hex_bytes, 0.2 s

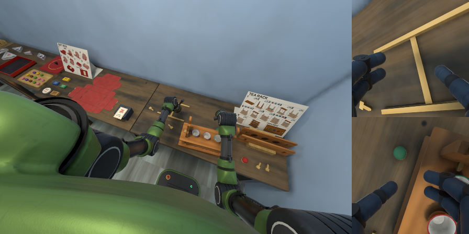R 315 736 377, 28 96 6, 13 3 -99, 33, tips 0 -25 146, 12 25 146, -12 25 146. L -1 854 622, -4 74 67, 64 54 -55, 63, tips 0 41 145, 12 -40 147, -12 -40 147. Base. Camera 1720, 0 86 51, 100 0 0

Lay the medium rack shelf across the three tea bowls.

A0A7788537A16DE914C3480080F8008008008008008008008008008008008008007F8800800800800800800800800800800800800
